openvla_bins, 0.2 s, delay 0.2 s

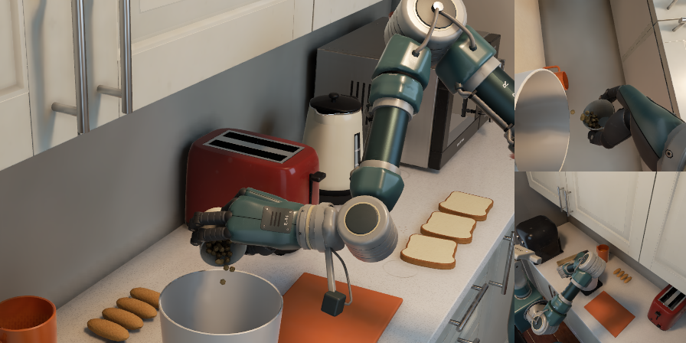R -54 98 1205, -55 23 80, -82 -34 -47, 52, tips 15 13 124, 24 80 125, 6 81 126, -10 43 56, -22 41 51. Camera 830, 4 -92 -39

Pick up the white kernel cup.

129 130 124 152 127 133 99 128 128 128 128 128 128 128 128 128 128 128 128 128 128 128
